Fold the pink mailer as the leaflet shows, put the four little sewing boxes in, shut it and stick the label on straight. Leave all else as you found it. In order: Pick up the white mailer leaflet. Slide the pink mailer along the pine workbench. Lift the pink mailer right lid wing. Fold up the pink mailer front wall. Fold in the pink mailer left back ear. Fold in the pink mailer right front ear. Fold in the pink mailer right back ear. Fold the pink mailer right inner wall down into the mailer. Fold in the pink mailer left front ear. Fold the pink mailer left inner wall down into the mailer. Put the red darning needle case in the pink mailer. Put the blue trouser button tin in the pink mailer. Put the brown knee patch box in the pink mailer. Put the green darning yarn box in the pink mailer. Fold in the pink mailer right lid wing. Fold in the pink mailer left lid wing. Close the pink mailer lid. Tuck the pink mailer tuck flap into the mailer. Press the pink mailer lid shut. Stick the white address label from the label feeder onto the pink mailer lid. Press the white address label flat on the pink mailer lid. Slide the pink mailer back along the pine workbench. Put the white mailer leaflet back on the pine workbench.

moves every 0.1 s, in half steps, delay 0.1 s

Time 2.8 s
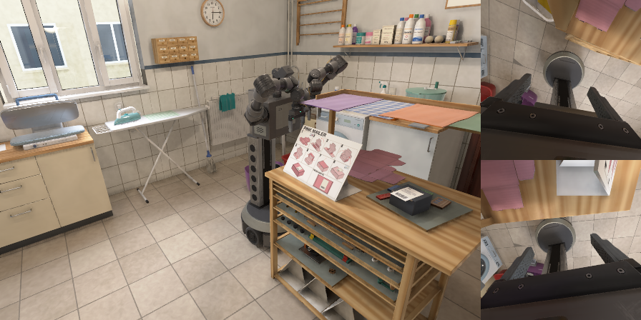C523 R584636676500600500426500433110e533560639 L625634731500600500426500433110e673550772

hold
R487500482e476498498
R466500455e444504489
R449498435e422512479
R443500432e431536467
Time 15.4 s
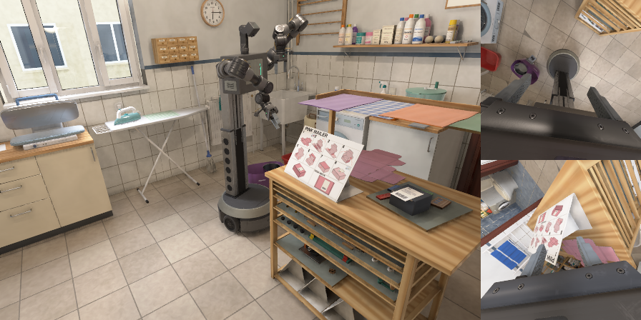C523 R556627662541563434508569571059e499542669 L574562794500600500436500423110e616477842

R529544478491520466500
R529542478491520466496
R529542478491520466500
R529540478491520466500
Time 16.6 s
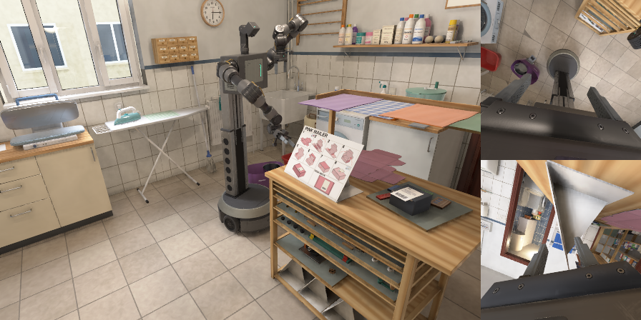C523 R572652649537519409576550541052e517577682 L574562794500600500436500423110e616477842

hold
hold
hold
hold
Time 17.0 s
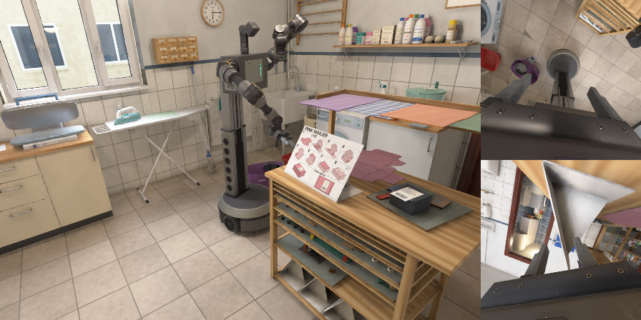C523 R572652649537519409576550542049e517578682 L574562794500600500436500423110e616477842

R500500500
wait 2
R514510461500502500500
R528518425
R537518410
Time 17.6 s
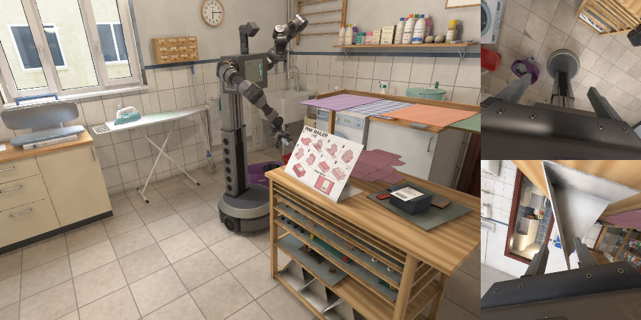C523 R576654640536519409577550541049e521577684 L574562794500600500436500423110e616477842

R536516420
R531514435e515514517
R521510450e500518507
R509506472
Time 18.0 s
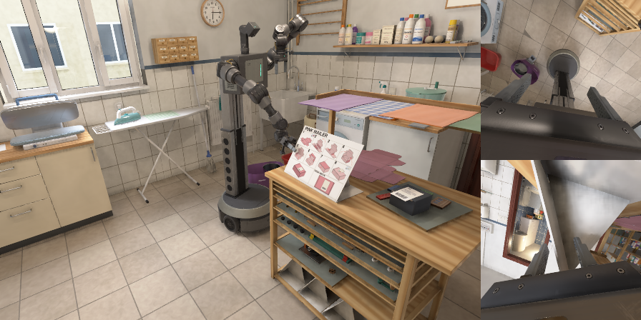C523 R581657628536519409577550541049e525579688 L574562794500600500436500423110e616477842

R501502490
hold
R501500502500500500460
R500500500500500500460
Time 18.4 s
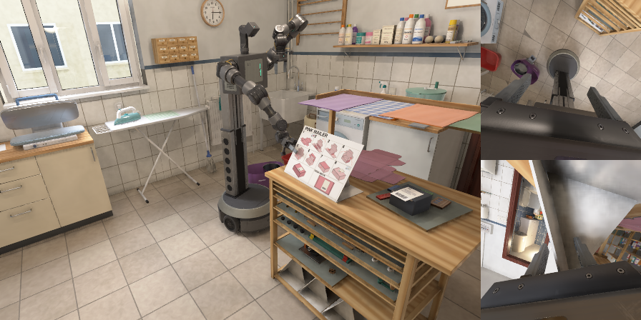C523 R581657626536519409577550541047e525580688 L574562794500600500436500423110e616477842

R500500500500500500460
R500498500500500500468
R500498500
hold
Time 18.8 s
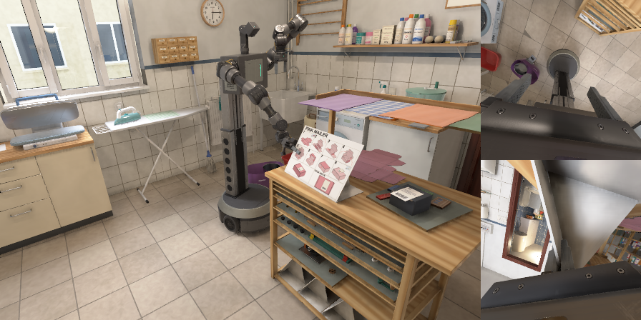C523 R581657626536519409577550541003e525580688 L574562794500600500436500423110e616477842

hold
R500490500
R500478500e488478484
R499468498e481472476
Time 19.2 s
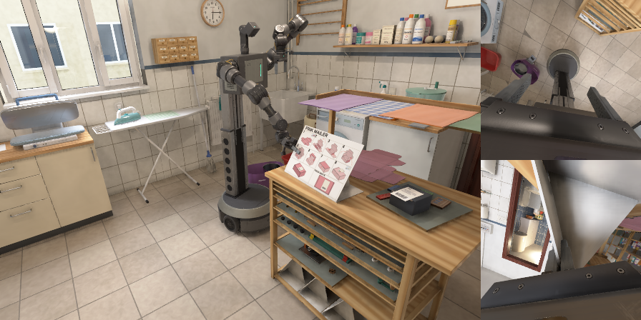C523 R581655626536521409576550541003e524578686 L574562794500600500436500423110e616477842

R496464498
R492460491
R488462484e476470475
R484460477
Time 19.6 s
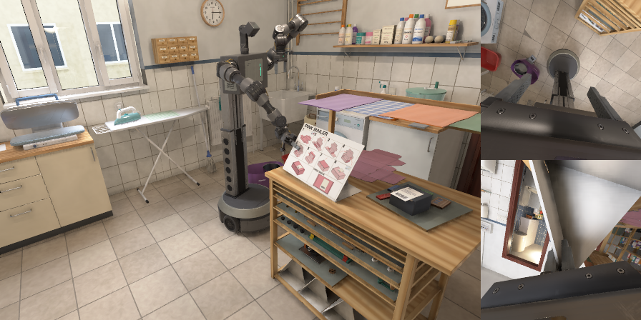C523 R580648625536520409576550541007e520572682 L574562794500600500436500423110e616477842

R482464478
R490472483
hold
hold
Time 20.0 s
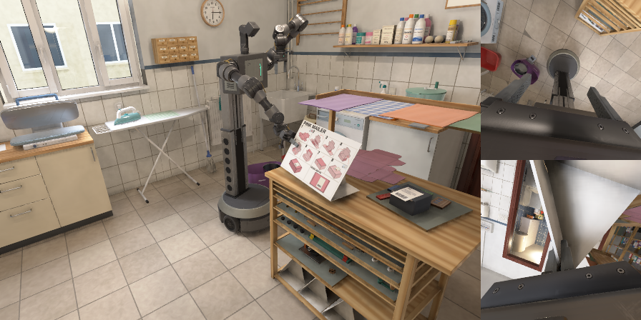C523 R577643621536521409576550541003e517567678 L574562794500600500436500423110e616477842

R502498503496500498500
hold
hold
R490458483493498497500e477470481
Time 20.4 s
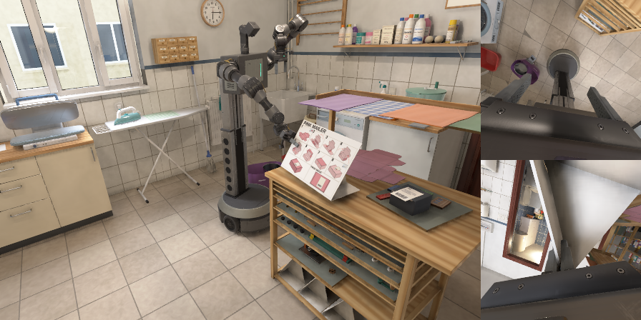C523 R578644621536520409576550541003e517567679 L574562794500600500436500423110e616477842

R480418467490494494500e456442466
R477392462488496496500e441428460
R484390473491498496500e436432466
R492388484e433444470
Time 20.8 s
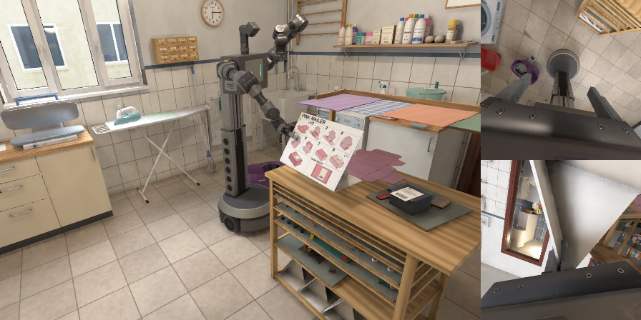C523 R574623615540516410576550542003e506555671 L574562794500600500436500423110e616477842

R497388490e436450475
R501390495e438452481
R502388496e449450489
R503388498e458452492
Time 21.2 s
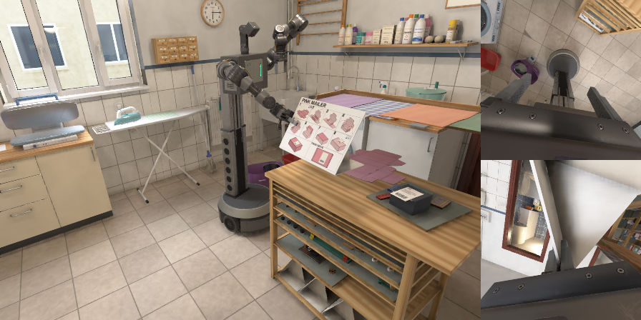C523 R574604614539516410576550542003e493545667 L574562794500600500436500423110e616477842

R504388500e461454498
R504386500
R504388500
R503386498
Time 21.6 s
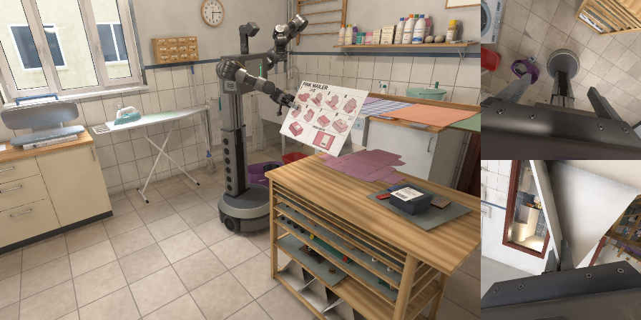C523 R574582613539516409576550542003e484538666 L574562794500600500436500423110e616477842

R504388500
R504386500
R507388503e497462507
R513388511493498497500
